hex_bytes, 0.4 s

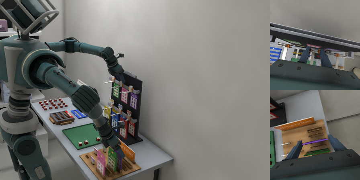R -35 755 1170, 41 87 29, 57 1 -82, 88. L -49 504 1582, 43 86 28, 56 -1 -83, 35. Base. Camera 866, 2 34 94, 100 -7 0

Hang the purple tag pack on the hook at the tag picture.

8008008008008008005BA7FE7FA7FF800800800A3D800800800
